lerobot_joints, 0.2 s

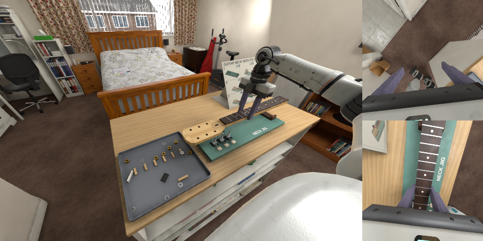R joints 88 84 -77 80 -91 101 91, 397 -581 108, 0 1 -100, -100 8 0, 47. L joints 121 59 -104 99 -72 101 -92, 440 321 202, 0 0 -100, 74 -68 0, 128. Torso joints 365. Base. Camera 143 -47 466, 66 -42 -62, -54 -84 0
{"right_j1.pos": 88.1, "right_j2.pos": 83.6, "right_j3.pos": -77.2, "right_j4.pos": 80.5, "right_j5.pos": -91.4, "right_j6.pos": 100.8, "right_j7.pos": 91.3, "right_grip.pos": 37, "left_j1.pos": 121.5, "left_j2.pos": 58.8, "left_j3.pos": -103.7, "left_j4.pos": 99.1, "left_j5.pos": -71.8, "left_j6.pos": 100.9, "left_j7.pos": -92.4, "left_grip.pos": 100, "t1.pos": 365.3, "forward.pos": 0.0, "left.pos": 0.0, "turn_left.pos": 0.0}

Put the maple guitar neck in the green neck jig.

{"right_j1.pos": 88.0, "right_j2.pos": 82.5, "right_j3.pos": -76.2, "right_j4.pos": 70.6, "right_j5.pos": -94.3, "right_j6.pos": 101.0, "right_j7.pos": 82.6, "right_grip.pos": 29, "left_j1.pos": 121.5, "left_j2.pos": 58.9, "left_j3.pos": -103.7, "left_j4.pos": 99.1, "left_j5.pos": -71.8, "left_j6.pos": 100.9, "left_j7.pos": -92.5, "left_grip.pos": 100, "t1.pos": 365.4, "forward.pos": 0.0, "left.pos": 0.0, "turn_left.pos": 0.0}
